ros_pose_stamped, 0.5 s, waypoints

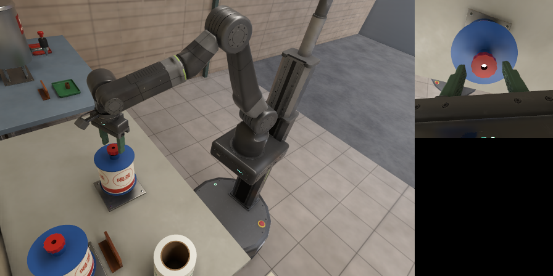R 592 -214 243, 1 0 -100, 26 -97 0, 58. Base. Camera 858 360 855, -59 -44 -67, -69 71 14
pose: {position: {x: 0.5922, y: -0.2135, z: 0.2429}, orientation: {x: -0.991, y: -0.132, z: -0.003, w: 0.001}}
gripper: {position: 0.0579}
base: {forward: 0.0000, left: 0.0000, turn_left: 0.000}

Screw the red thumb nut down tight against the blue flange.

pose: {position: {x: 0.5625, y: -0.2216, z: 0.2758}, orientation: {x: -0.978, y: -0.130, z: -0.161, w: 0.025}}
gripper: {position: 0.0699}
